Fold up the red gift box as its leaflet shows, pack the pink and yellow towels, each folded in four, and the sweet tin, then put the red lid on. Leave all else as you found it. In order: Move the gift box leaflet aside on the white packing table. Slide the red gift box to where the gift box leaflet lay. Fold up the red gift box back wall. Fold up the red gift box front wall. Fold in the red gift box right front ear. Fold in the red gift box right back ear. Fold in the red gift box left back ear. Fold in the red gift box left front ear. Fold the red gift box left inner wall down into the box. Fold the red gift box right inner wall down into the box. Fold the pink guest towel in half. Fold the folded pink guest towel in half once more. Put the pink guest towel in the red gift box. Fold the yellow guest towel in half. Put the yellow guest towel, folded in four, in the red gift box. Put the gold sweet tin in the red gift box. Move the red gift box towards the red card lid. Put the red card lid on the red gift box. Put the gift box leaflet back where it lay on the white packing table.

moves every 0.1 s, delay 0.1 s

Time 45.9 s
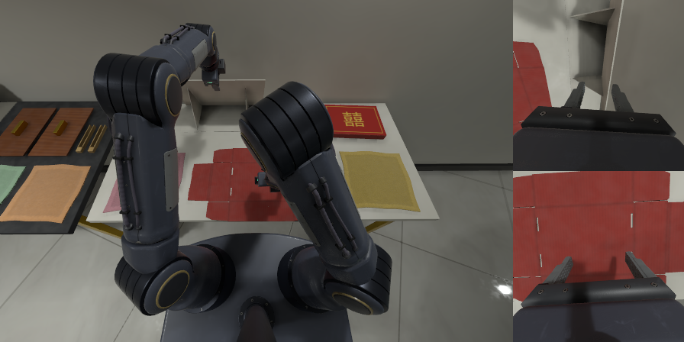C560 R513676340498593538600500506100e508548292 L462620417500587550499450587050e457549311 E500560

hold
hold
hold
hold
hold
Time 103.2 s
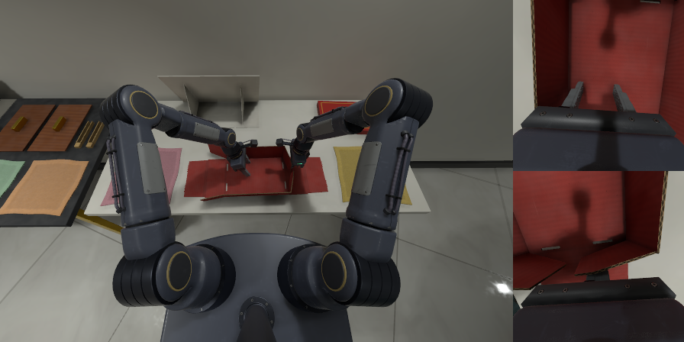C560 R535692367486599501499499600000e567570328 L490693364535594500501500400055e432577331 E500560

R473499501e479501504
R476500504e481503505
R479499507e484505505
R482499509
R486499510
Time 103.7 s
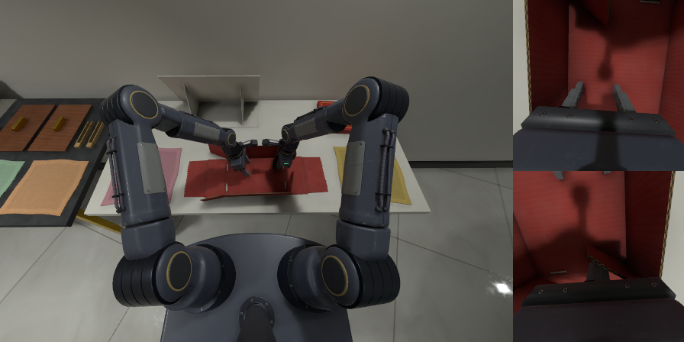C560 R522692367486599500499500600000e557571330 L490693364535594500501500400055e432578331 E500560

R488499509
R493500505
hold
hold
hold
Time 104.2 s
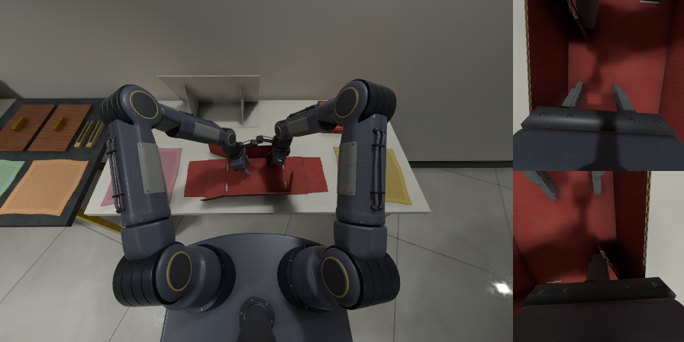C560 R517692371486599500499500600000e554573331 L490693364535594500501500400055e432577331 E500560

hold
R501499500
R501499501
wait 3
R507500494
R513500489
R519500487
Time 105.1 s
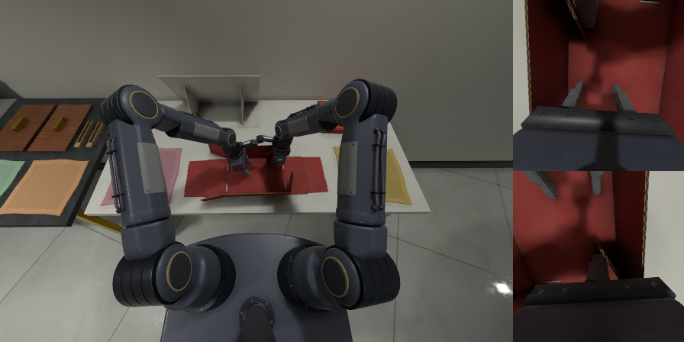C560 R518692371486599500499500600000e555573331 L490693364535594500501500400055e432577331 E500560

R521500489
R524499492
R526499495
R527500500
R529500505
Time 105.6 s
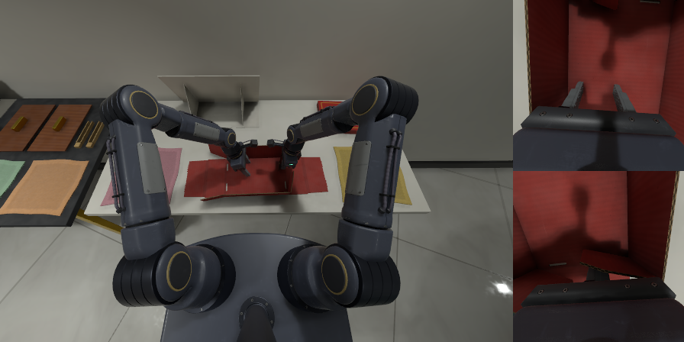C560 R529692366486599500499500600000e562570328 L490693364535594500501500400055e432577331 E500560

R529500512
R528497516
R521485509
R514471498
R509462491
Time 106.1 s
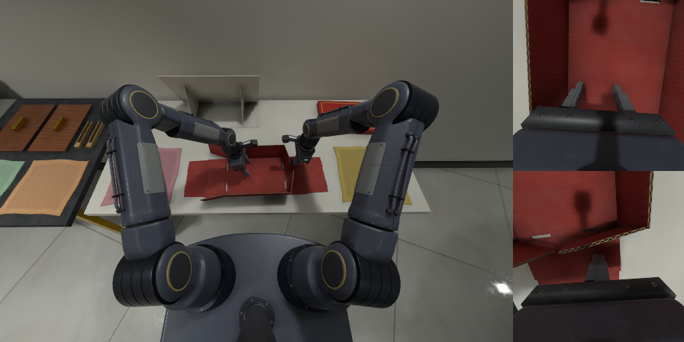C560 R543690371486599500499500600000e572571326 L490693364534594500501500400055e431577331 E500560

R508464491
R505477494
hold
hold
hold
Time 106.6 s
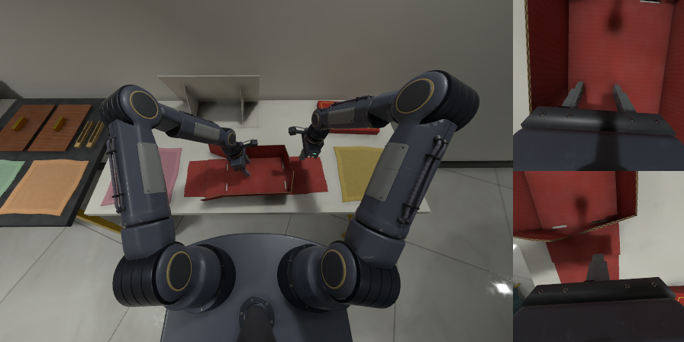C560 R546677368486599500499500600000e575561319 L490693364535594500501500400055e431578331 E500560

R498490498500500500540 L500500496
R495480495500500500540 L499491496
R493474494500500500540 L499481497
R490475492500500500540 L499474498
R478484490500499501540 L499474499
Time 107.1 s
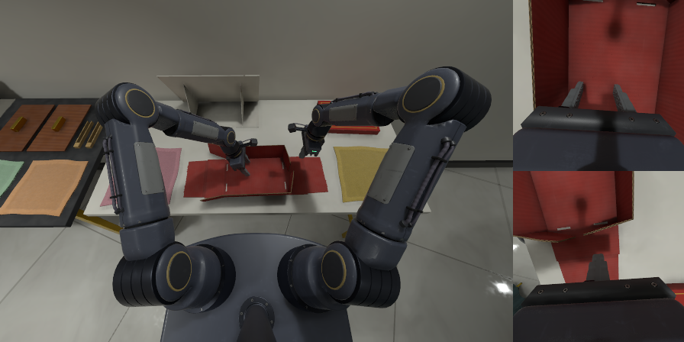C560 R545670366486599500499500600002e575557315 L489689363534594500501499400056e431575329 E500560

R464494486500499503540 L497474500500500501494
R455500484500498503540 L488470505500500506500
R453501483500498503540 L479465511500500511500
R453500484500498503540 L474462514500500514500
R455502484500498504526 L472465516500500514500
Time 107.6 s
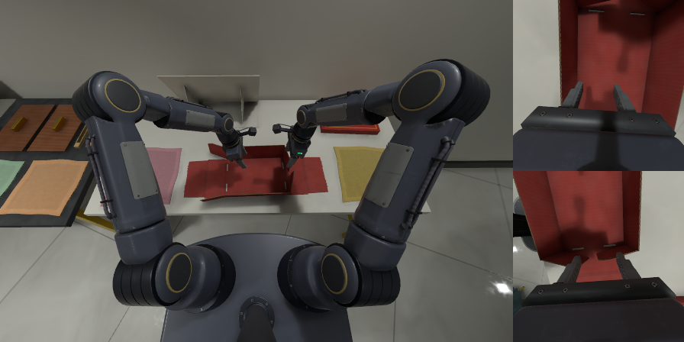C560 R528667360483598500497500600074e568553314 L485675365527596500501500400056e431564322 E500560

R467513489 L471478523500500510494
R482527495 L471493531
R489534500 L470502535500500501494
R490534500 L471503535
R490533499500500500500 L471502535501500500494
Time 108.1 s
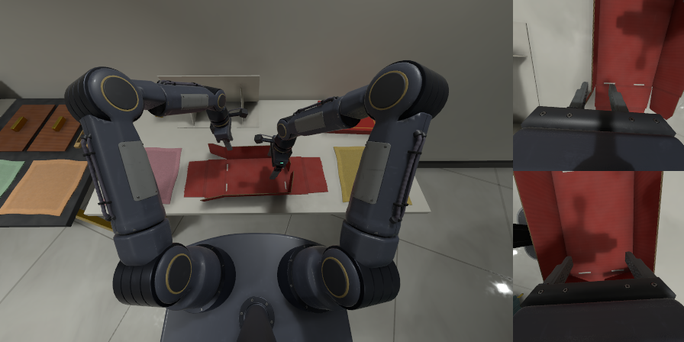C560 R513676356479598499495500600100e560558320 L470665379514599499501499400038e431563322 E500560

R491533499 L472503534
R495524500 L480513523500500500494
R498515499 L488525511
R501509499 L494531504500500500494
R501509499 L495531503
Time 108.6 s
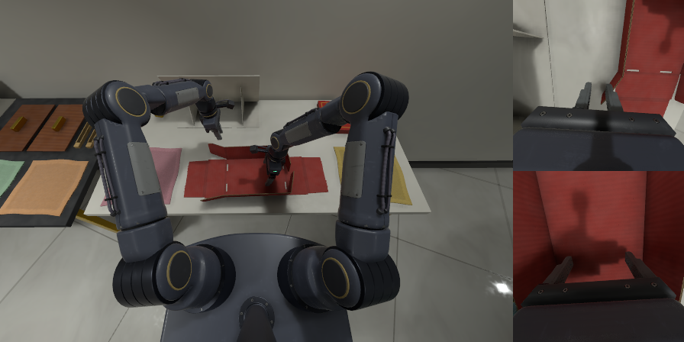C560 R509689356479598499495500600100e555567327 L459671392514599499501499400026e428574328 E500560

R501509499 L496531502501500500494
R500509500 L499531501
R500509499 L500530499500500501495
R500510499 L501527499
R500511499 L500518500500500500497
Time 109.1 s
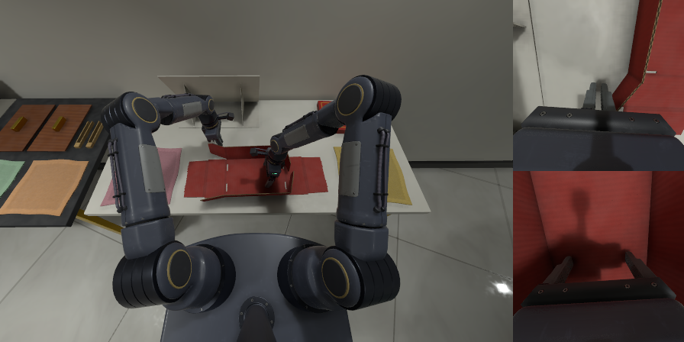C560 R509693356479598499495500600100e554570329 L457687394514599500501499400008e429584333 E500560

hold
L500500500501500500497
hold
L501499500500500500500
hold
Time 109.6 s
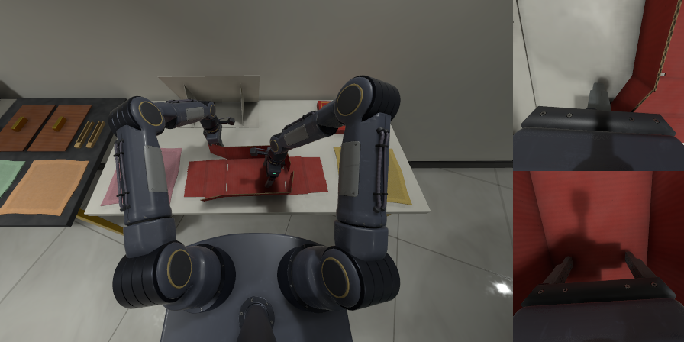C560 R509693357480598499495500600100e553570330 L457692394514599500501500400000e429587334 E500560

hold
L492499494
L484499488
L479499483
L481499480
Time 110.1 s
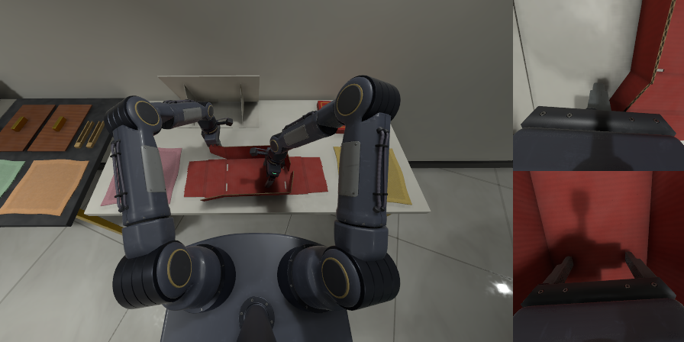C560 R509693357480598499495500600100e553570330 L454692392514599500501500400000e427586333 E500560

L485499477
L489500474
L494500472
L500499471
L506499470
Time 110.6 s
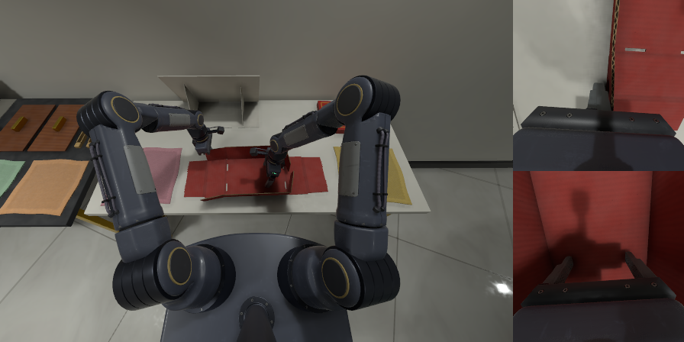C560 R509693357480598499495500600100e554570330 L447692380514599500501500400000e420579328 E500560

L511499471
L517500473
L523499477
L527499482
L530499487
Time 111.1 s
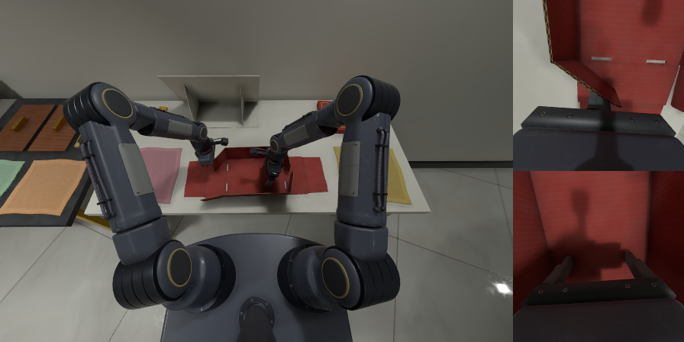C560 R509693357480598499495500600100e553570330 L454692367514599500501500400000e423571325 E500560

L530500493
L528500498
L526499504
L524499507
L521499510
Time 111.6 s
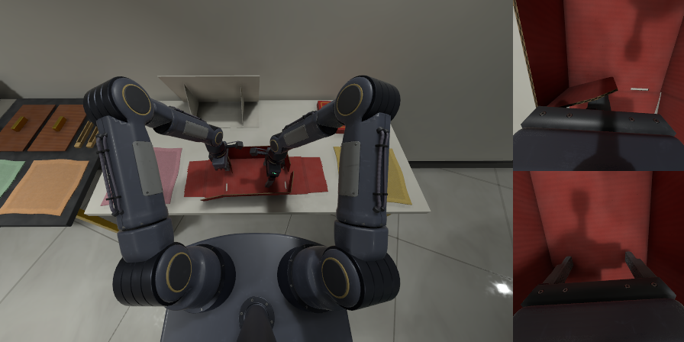C560 R509693357480598499495500600100e553570330 L468692364514599500501500400000e432570327 E500560

L519500511
L515500512
L512499511
L506499508
L502499502
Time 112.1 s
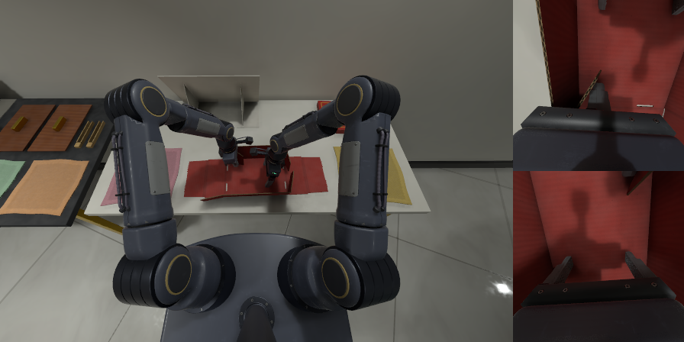C560 R509693357480598499495500600100e553570330 L476692369514599499501499400000e438573330 E500560

L495500493
L489500487
L483500486
L480500487
L477500489
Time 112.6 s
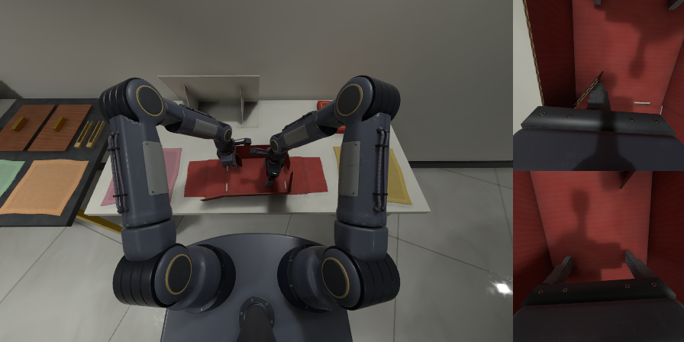C560 R509693357480598499495500600100e553570330 L473692366514599500501500400000e436571329 E500560

L475499492
L471500498
L469500503
L467500511
L469499516
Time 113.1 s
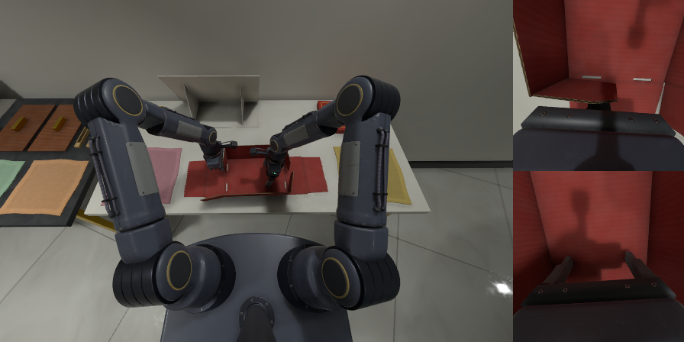C560 R509693357480598499495500600100e553570330 L460692364514599500501500400000e426570326 E500560

L480499512
hold
L500500500
hold
hold
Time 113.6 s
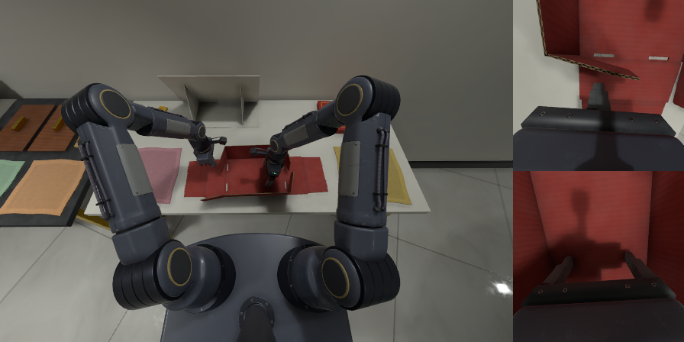C560 R509693357480598499495500600100e553570330 L451692368514599500501500400000e420572325 E500560

hold
L501500500
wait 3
L494499482
L487499464
L483499454
L483500456
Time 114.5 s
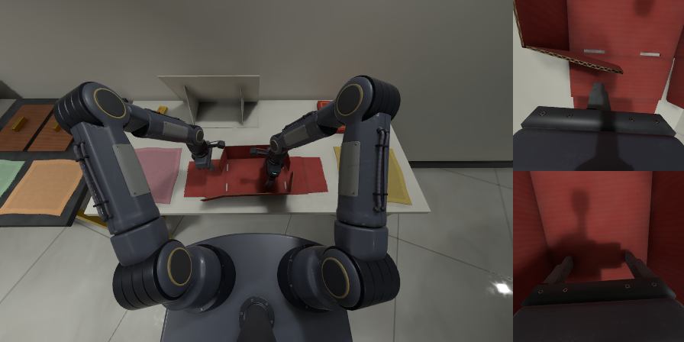C560 R509693357480598499495500600100e553570330 L449692361514599500501500400000e419569322 E500560

L483500455
L483499456
L483499454
L485500456
L492500460
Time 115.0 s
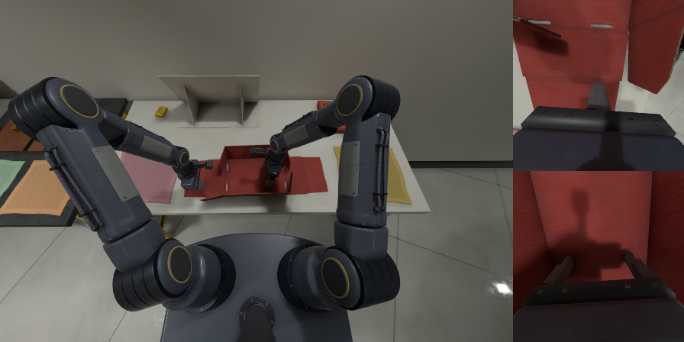C560 R509693357480598499495500600100e554570330 L440692339514599500501500400000e414561314 E500560

L499500463
L503499466
L506500466
L518500469
L531500474
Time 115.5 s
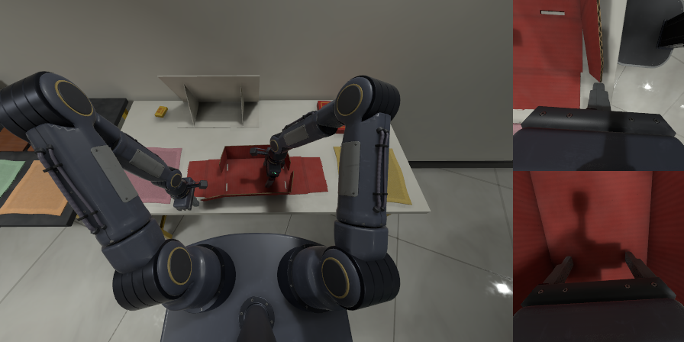C560 R509693357480598499495500600100e554570330 L439692320514599500501500400000e417557312 E500560

L534500488
L528500500
L525501507
L522501509
L508500513
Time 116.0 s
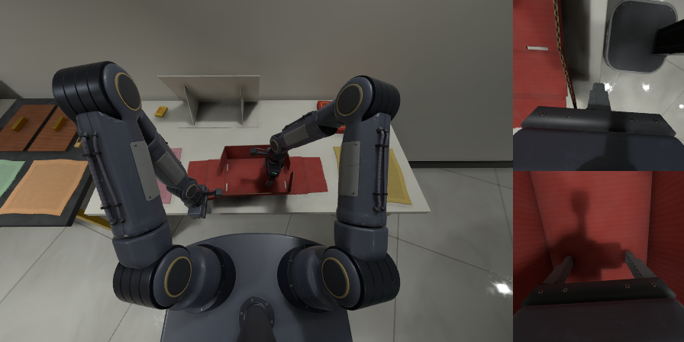C560 R509693357480598499495500600100e553570330 L453692315514599500501500400000e436556318 E500560

L492500517
L483500522
L484500525
L490499529
L496499530
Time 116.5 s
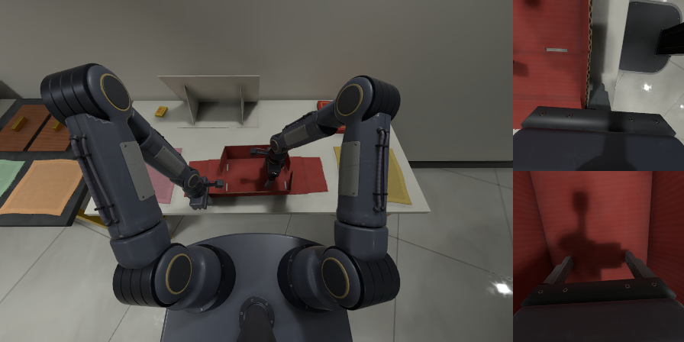C560 R509693357480598499495500600100e554570330 L451692324514599500501500400000e429557317 E500560

L503500530
L508500529
L515500527
L521500525
L526500520
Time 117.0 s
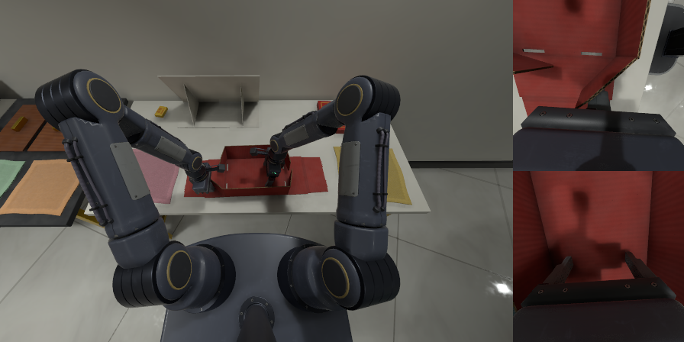C560 R509693357480598499495500600100e554570330 L453692339514599500501499400000e425561319 E500560

L529499515
L529499508
L528500504
L526500499
L524500495
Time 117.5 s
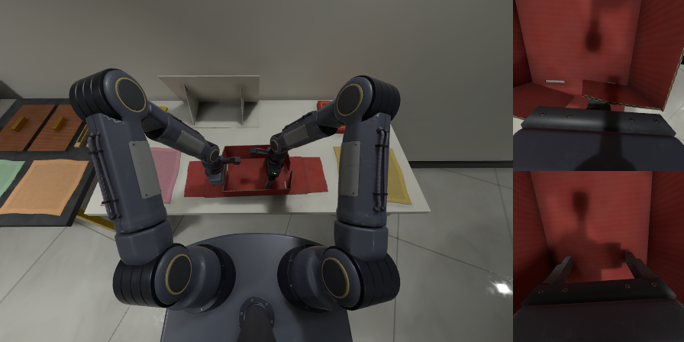C560 R509693357480598499495500600100e553570330 L467692346514599500501499400000e434563323 E500560

L522500491
L520500488
L517499487
L513499487
L507500491
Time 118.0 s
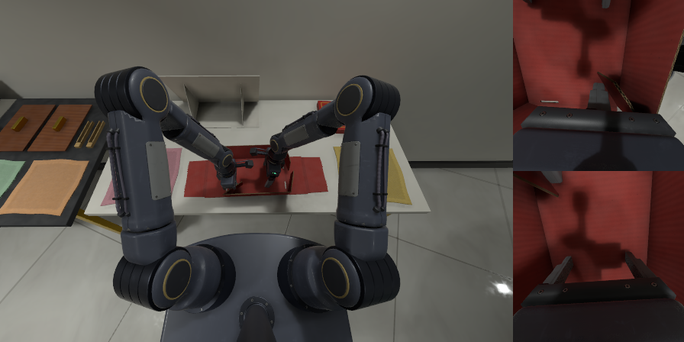C560 R509693357480598499495500600100e553570330 L477692342514599500501500400000e445562324 E500560

hold
hold
hold
hold
L494500506
L488500512
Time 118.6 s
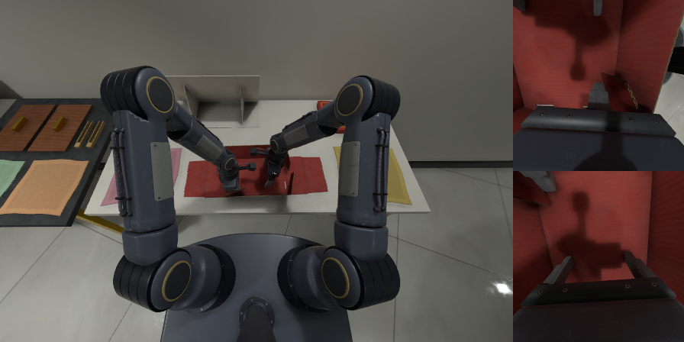C560 R509693357480598499495500600100e553570330 L479692340514599500501500400000e447561323 E500560

L482500514
L479500512
L476499508
L474499505
L471500500
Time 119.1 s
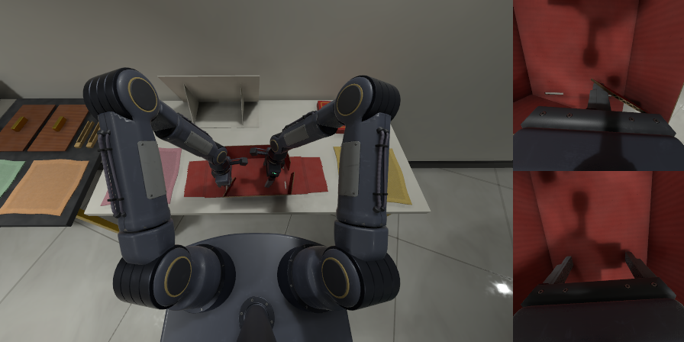C560 R509693357480598499495500600100e553570330 L470692345514599500501500400000e437563324 E500560

L468500494
L468501485
L470500481500499500540
L475496489499492500540
L479493500499485501540
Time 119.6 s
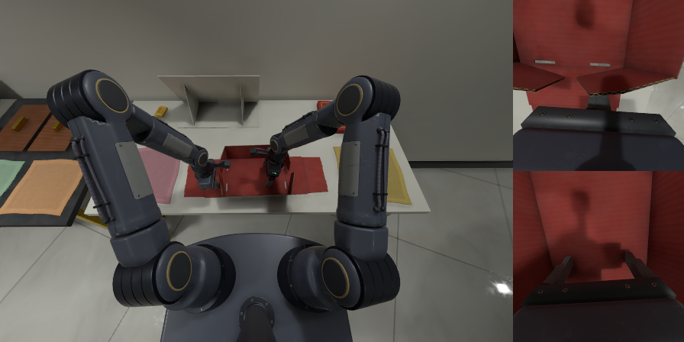C560 R509693357480598499495500600100e553570330 L455692341514599500501500400000e425562320 E500560

L483492508498481501540
L484492509498480501540
L484491510498480501540
L484491509498480501540
L484491510498480501540
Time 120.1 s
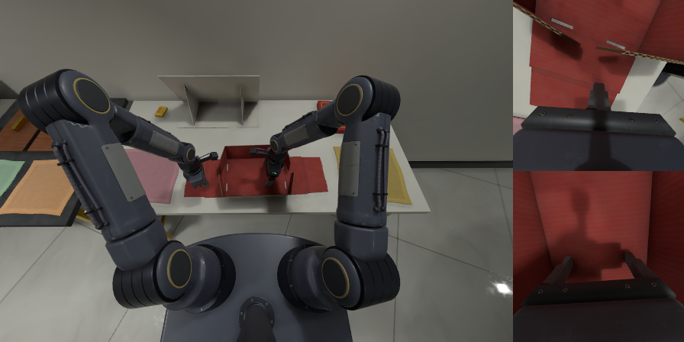C560 R509693357480598499495500600100e554570330 L445688344513599501532497405000e421559315 E500560

L484492509498480500540
L487495507498481500528
L490498504498482501500
L492500503498482501500
L493501503498482501500
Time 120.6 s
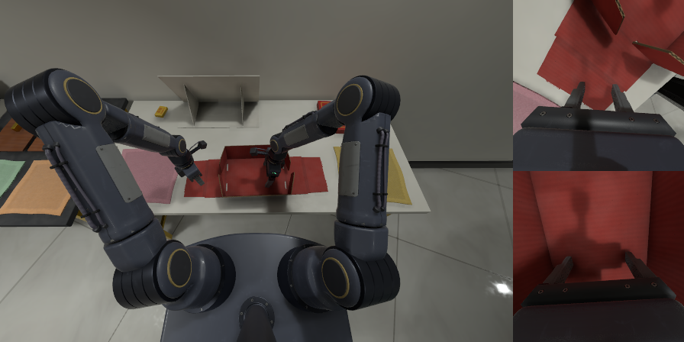C560 R509693357480598499495500600100e554570330 L438685348511599501564494424049e420557313 E500560

L492501504498482501500
L492500504498482501500
L492500503498482500500e507499502
L492500502499482500500e507499502
L492500503499482501500e505500502
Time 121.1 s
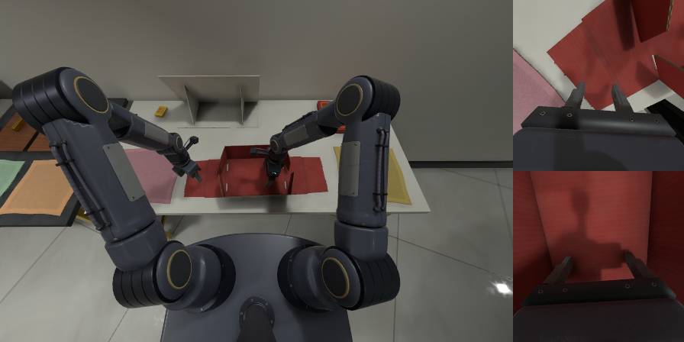C560 R509693357480598499495500600100e554570330 L434685350510599501584492446049e422557314 E500560

L492500503498482501500
L492500503498482501500
L492500503498481501500
L492500503498481501500
L492500503498482500500
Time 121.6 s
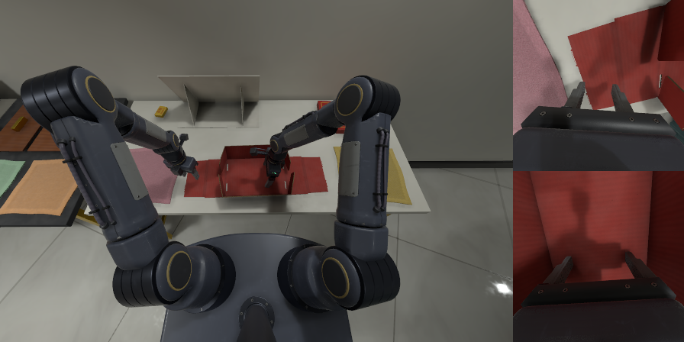C560 R509693357480598499495500600100e554570330 L430686351508600501597492476049e425557315 E500560

L492500502498482500500
L492501502499483501500
L496500502499490501500
hold
L500500500500500500500
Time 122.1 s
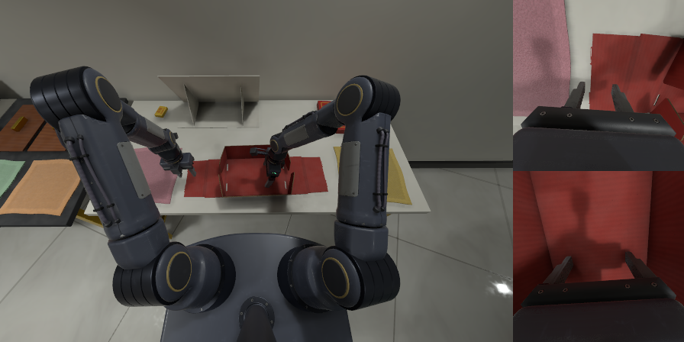C560 R509693357480598499495500600100e554570330 L426686353507600500600493505049e426558317 E500560

hold
hold
L502505500
L502510500
L502513501
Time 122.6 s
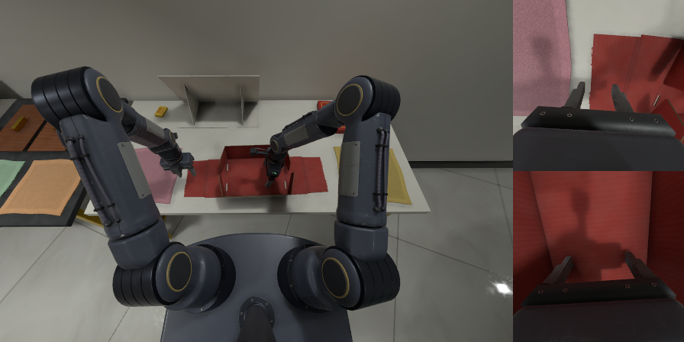C560 R509693357480598499495500600100e554570330 L426687353507600500600493505049e426558317 E500560

L501512501
L501511500
L501508500
L501507500
L501506500
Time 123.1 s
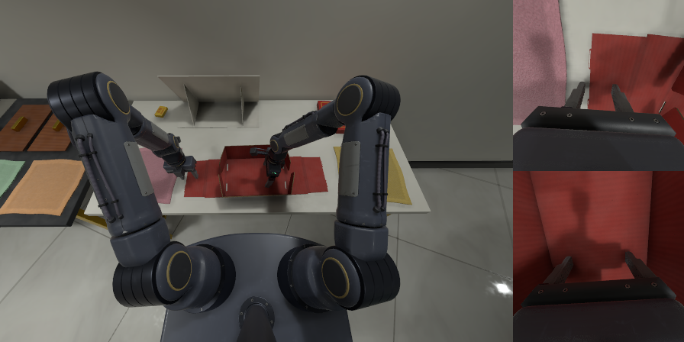C560 R509693357480598499495500600100e554570330 L426693353507600500600493505049e426563321 E500560

L503503500
L505502500
L506502500
L508502500
L509502500
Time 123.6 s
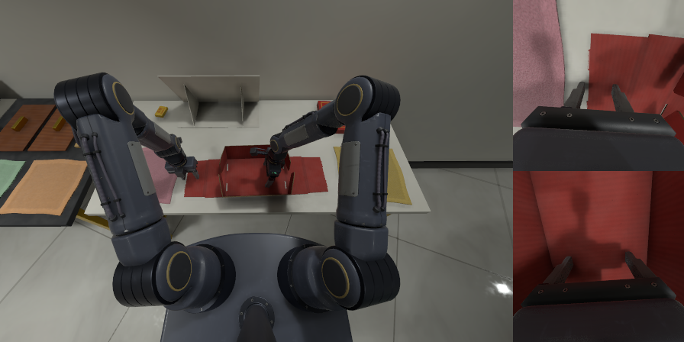C560 R509693357480598499495500600100e554570330 L427694353506600500600494505050e427563322 E500560

L509502499
L509502499
L510501499
L510501500
L512501500
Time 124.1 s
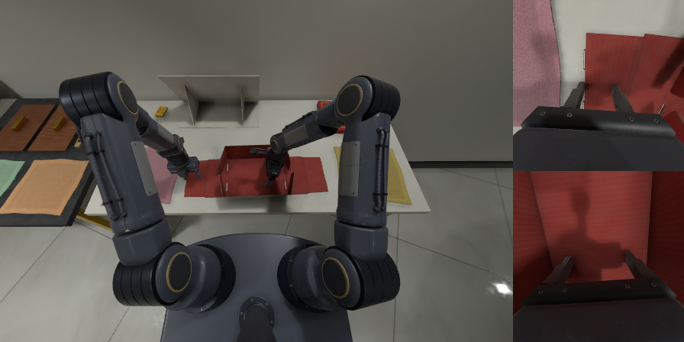C560 R510693357480598499495500600100e554570330 L429694353505600501600495505051e429563322 E500560

hold
hold
hold
L510500499
L510499499
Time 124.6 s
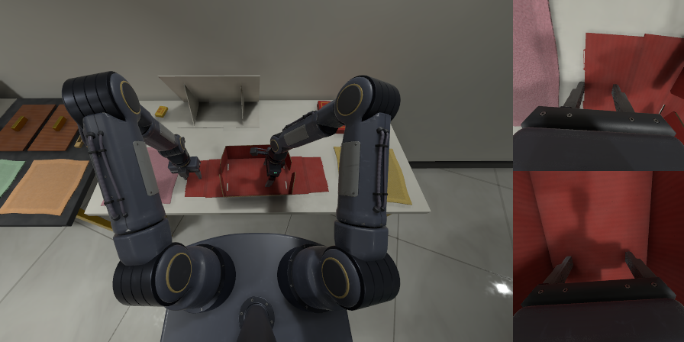C560 R510693357480598499495500600100e554570330 L430694353505600501600495505051e430563322 E500560

L511498499
L510496499
L510495499
L509495499
L509494499
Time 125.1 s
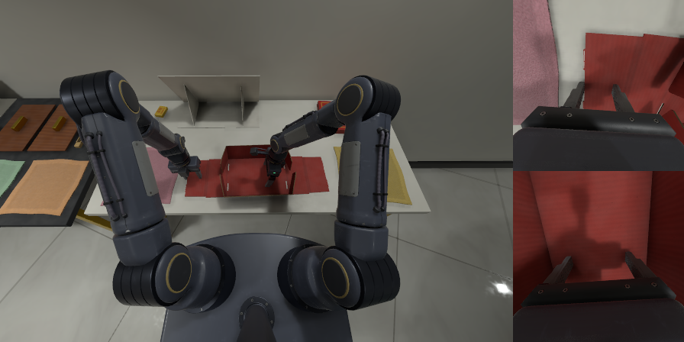C560 R510693357480598499495500600099e554570330 L430693353505600501600495505052e431562322 E500560

L510493499
L510492499
L510492499
L510491499
L510490499
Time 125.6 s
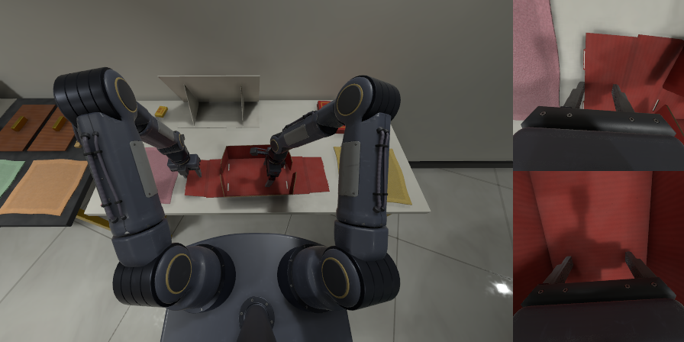C560 R510693357480598499495500600100e554570330 L431689353505600501600495505051e431560320 E500560

L511490499
L511491499
L512492499
L512492499
L513492499
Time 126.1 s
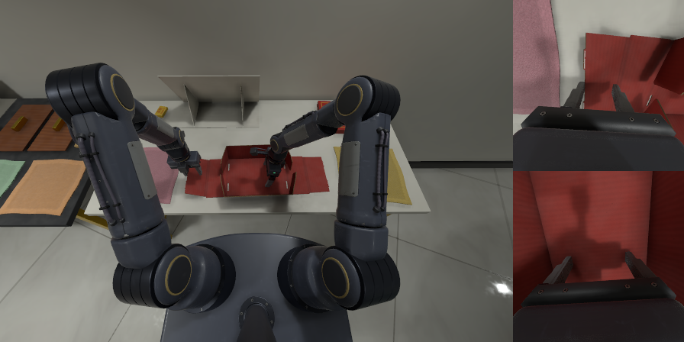C560 R510693357480598499495500600100e554570330 L432684354505600501600495505051e433556318 E500560

L512494499
L510497499
hold
L508501499
hold
L506501499
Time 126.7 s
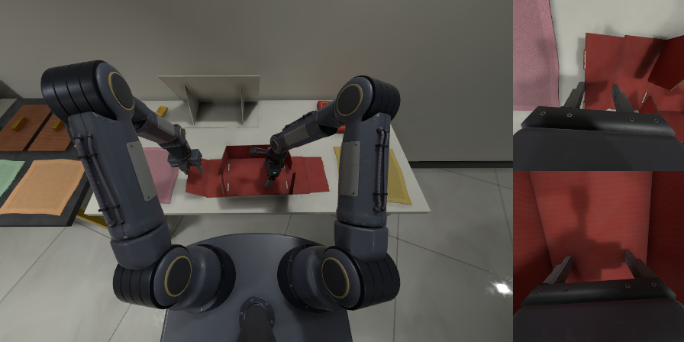C560 R510693357480598499495500600100e554570330 L434682354505600501600495505051e434554316 E500560

L494502499
L482502498500500497494
L479500498500500493500
L482498498500500489494
L485497499500500487500
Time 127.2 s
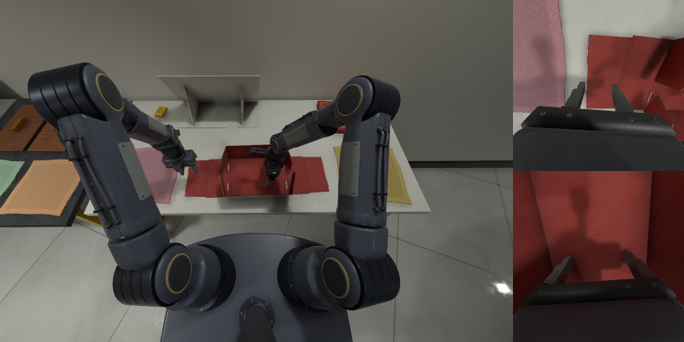C560 R509693357480598499495500600100e553570330 L428682353509600500599491504049e426555315 E500560

L486497499501500488494
L487497499501500488500
L487498499501500487494
L488502499500500485500
L491506499500500483494
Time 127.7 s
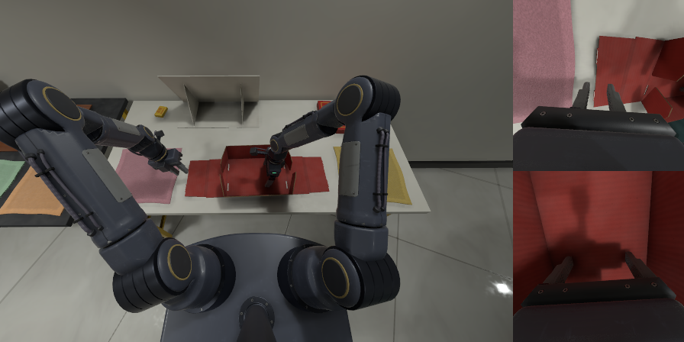C560 R509693357480598499495500600100e554570330 L421681353531595501595469504032e408560309 E500560

L493509499501500481500
L493509499501500481494
L493509499501500482500
L493507499501500483494
L495504499501499489500
